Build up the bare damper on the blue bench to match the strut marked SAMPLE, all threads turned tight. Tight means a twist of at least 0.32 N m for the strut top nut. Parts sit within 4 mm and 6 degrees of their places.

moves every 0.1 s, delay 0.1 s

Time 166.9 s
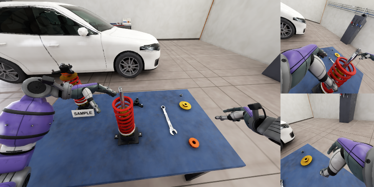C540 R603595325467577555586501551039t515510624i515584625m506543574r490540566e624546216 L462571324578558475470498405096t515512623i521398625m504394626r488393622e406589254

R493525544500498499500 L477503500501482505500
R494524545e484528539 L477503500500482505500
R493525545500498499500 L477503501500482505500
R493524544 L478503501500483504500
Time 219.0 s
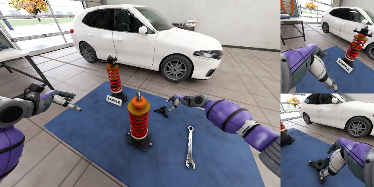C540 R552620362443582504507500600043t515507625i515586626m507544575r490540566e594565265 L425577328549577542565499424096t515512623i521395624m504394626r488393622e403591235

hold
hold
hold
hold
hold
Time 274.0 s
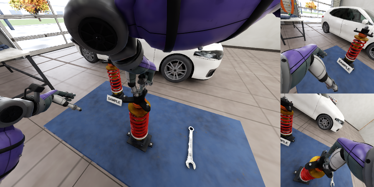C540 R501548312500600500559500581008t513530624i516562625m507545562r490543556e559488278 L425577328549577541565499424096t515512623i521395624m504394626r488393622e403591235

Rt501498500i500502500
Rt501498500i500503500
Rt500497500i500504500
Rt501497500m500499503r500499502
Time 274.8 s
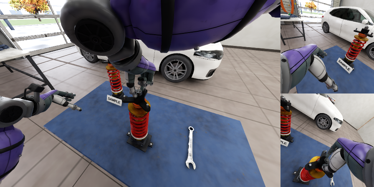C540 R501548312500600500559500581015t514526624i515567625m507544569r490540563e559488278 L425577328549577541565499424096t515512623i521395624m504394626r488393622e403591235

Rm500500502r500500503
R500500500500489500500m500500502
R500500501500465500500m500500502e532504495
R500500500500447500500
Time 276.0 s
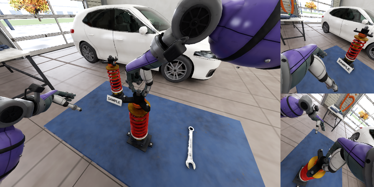C540 R500547312500600501406500534015t514525624i515568625m506544574r490540566e590516277 L425577328549577541565499424096t515512623i521395624m504394626r488393622e403591235

R500501500499442500500
R500499500500439500500t501501500
R500500499500440500500t501505500i500495500
R499501499499441499500e448493517
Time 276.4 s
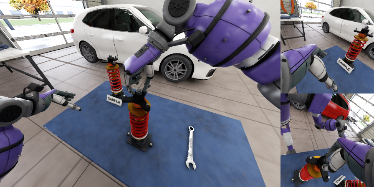C540 R500547312499600501414500450014t515527624i515567625m506544574r490540566e574525286 L425577328549577541565499424096t515512623i521395624m504394626r488393622e403591235

R499500499499454499500t500505500i500495500e459482510
R499499499500479499500t499500500i500495500
R501500499500495499500t500499500i501495500
Rt500502500i500498500
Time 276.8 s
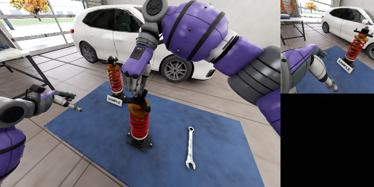C540 R500549312499600500441500419009t515529625i515562626m506544574r490540566e564522289 L425578329549577541565499424096t515512623i521395624m504394626r488393622e404591235

Rt501509498i501493498m500500499r500500499
Rt502515496i502487495m500500497r500500497
Rt501513496
Rt501513496i502487495m500500497r500500497
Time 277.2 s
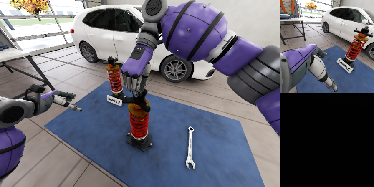C540 R500549312500600500441500419006t515531624i516561625m506544572r490540563e564522289 L425578329549577541565499424096t515512623i521395624m504394626r488393622e404591235

R500500500500515500500i502487496m500500497r500500497
R500500501500537500500t501514497i502486496m500500497e536499490
R500499501500551500500t501514496m500500497r500500497
R500500500500556500500t501515496i502485495m500500497r500501497
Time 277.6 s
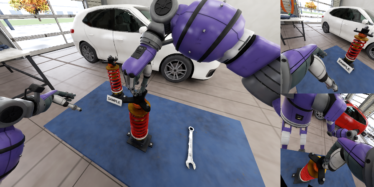C540 R500547312501600500412501453006t515531624i516561626m507544569r490540560e576520285 L425577328549577541565499424096t515512623i521395624m504394626r488393622e403591235

R500500500500556501500t501516495i503483494m500500497e541485478
R500500500500555501500t502518494i503483493m500500497r500501498
R500500500501552501500m500500497r500501498
R500500500501551501500m500500497e512467482
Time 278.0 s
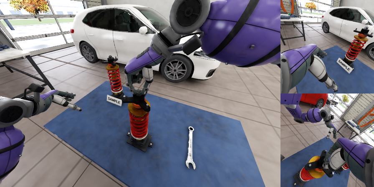C540 R500548312501600500405501532006t515531624i516560625m507544565r490541557e590512276 L425577329549577541565499424096t515512623i521395624m504394626r488393622e403591235

R499500500500549501500i503483494m500501498r500501499
R499499500500550500500
R499499500500552500500
R499500500501554500500e466464501
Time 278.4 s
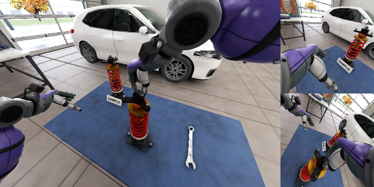C540 R500548312500600499453501588006t513531624i517560625m507545563r490542556e586498273 L425577328549577541565499424096t515512623i521395624m504394626r488393622e403591235

R499500500501555500500
R499499500501555499500e452483512
R499500501500557499500
R499500501500557499500
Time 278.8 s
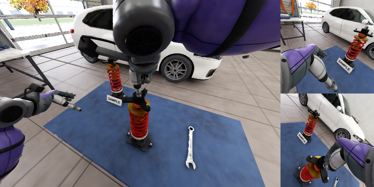C540 R501548312499600499532501595006t513531624i517560625m507545563r490542556e567489277 L425577328549577541565499424096t515512623i521395624m504394626r488393622e403591235

R499499500500553498500t504514496i501488496r500501500
R499499500500535498500t501505499i500496499r500501500
R499499500500514499500t500499500i500501500r500499500
Rr500499500
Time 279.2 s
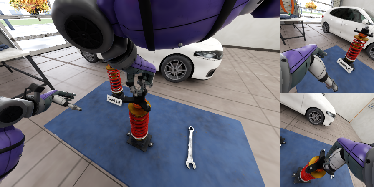C540 R501548312499600500575501566008t512531624i516562626m507545563r490543556e554488279 L425577328549577541565499424096t515512623i521395624m504394626r488393622e404591235

Rt501498500i500501500
Rt501498500i500502500
R500500500500496500500t501495500i500505500m500500502r500500501e501497498
R500500500500476500500t502496500i500505499m500501504r500499505e519498496
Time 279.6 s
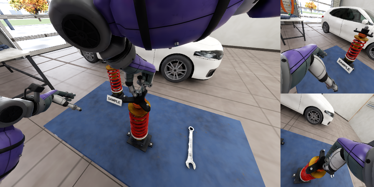C540 R500548312500600500574500567012t513528624i516565626m507545563r490542556e554488279 L425577328549577541565499424096t515512623i521395624m504394626r488393622e404591235

R500500500500453500500i499504500m500500506
R501500500500441500500m500500506r500499506e553511494
R500500500500439500500t501500500m500499505r500499505
R499500500500439500500r500499504e555526492
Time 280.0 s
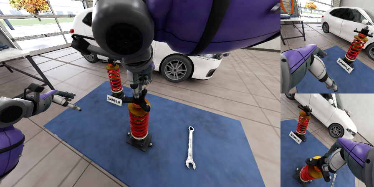C540 R500548312500600500506500600017t515525624i515569626m507545570r490541563e573492276 L425577329549577542565499424096t515512623i521395624m504394626r488393622e403591235

R500501500500440501500m499500502
R501500500500443501500m499500502r500500501
R501500500500448501500e525529497
R499499501500449501500
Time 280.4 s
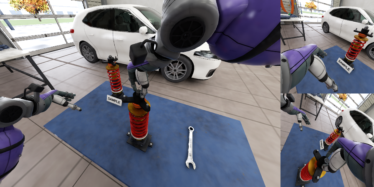C540 R500548312501600500429501571017t515525624i515569626m506544573r490540566e589505274 L425577328549577541565499424096t515512623i521395624m504394626r488393622e403591235

R499499501500450501500m500499501e502546513
R500501500499448501500e489554520
R501502500499445500500
R500500500499440500500t500504500i500495500m500500501
